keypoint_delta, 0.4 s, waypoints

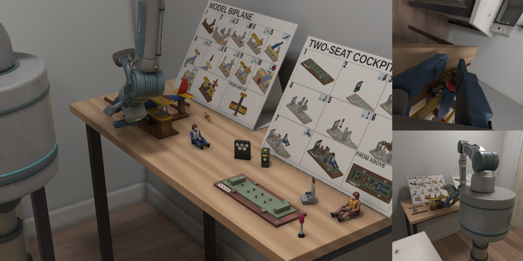R -251 660 1698, -43 57 70, -30 -82 49, 24. Base. Camera 726, -2 39 92, 100 4 0

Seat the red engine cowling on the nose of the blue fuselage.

R506500504500500500499500499 B500500500
